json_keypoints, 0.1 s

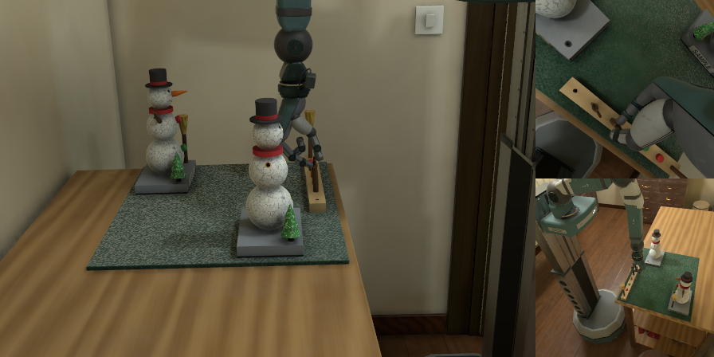R 401 48 82, -60 1 -80, 80 -2 -60, 2, tips 15 34 124, 16 58 125, 6 44 73. Base. Camera 467 1360 517, 2 -94 -34, -100 -1 -3
{"arm": {"points": [473.8, 46.8, 178.2, 392.8, 48.6, 89.0, 410.2, 48.2, 75.8], "thumb": [15.2, 33.7, 124.0], "index": [16.2, 57.5, 125.3], "middle": [6.4, 43.6, 72.8]}, "base": [0.0, 0.0, 0.000]}

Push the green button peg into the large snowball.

{"arm": {"points": [473.6, 46.8, 178.1, 393.3, 48.6, 88.4, 409.2, 48.3, 76.3], "thumb": [16.0, 39.1, 123.0], "index": [17.1, 52.8, 123.7], "middle": [6.5, 43.6, 69.8]}}
